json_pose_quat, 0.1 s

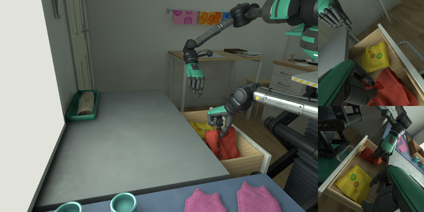R 352 -353 793, 1 0 -100, 1 100 0, 22, tips 15 22 124, 15 73 126, 7 44 74, -10 40 66, -21 39 59. L 350 -116 714, 0 1 -100, -12 99 1, 0, tips 15 -38 124, 17 -53 125, 7 -45 63, -10 -43 56, -22 -42 51. Base. Camera 731 447 1089, -22 -89 -39, -97 23 2
{"right": {"position": [0.352, -0.353, 0.793], "rotation": [0.003, 0.006, 1.000, -0.001], "gripper": 0.022, "thumb": [0.015, 0.022, 0.124], "index": [0.015, 0.073, 0.126], "middle": [0.007, 0.044, 0.074], "ring": [-0.010, 0.040, 0.066], "little": [-0.021, 0.039, 0.059]}, "left": {"position": [0.350, -0.116, 0.714], "rotation": [0.001, 0.062, -0.998, -0.004], "gripper": 0.000, "thumb": [0.015, -0.038, 0.124], "index": [0.017, -0.053, 0.125], "middle": [0.007, -0.045, 0.063], "ring": [-0.010, -0.043, 0.056], "little": [-0.022, -0.042, 0.051]}, "base": [0.000, 0.000, 0.000]}

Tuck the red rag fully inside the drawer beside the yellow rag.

{"right": {"index": [0.015, 0.072, 0.126], "middle": [0.006, 0.044, 0.075]}, "left": {"position": [0.350, -0.116, 0.717], "thumb": [0.019, -0.065, 0.112], "index": [0.022, -0.028, 0.111], "little": [-0.021, -0.042, 0.051]}}
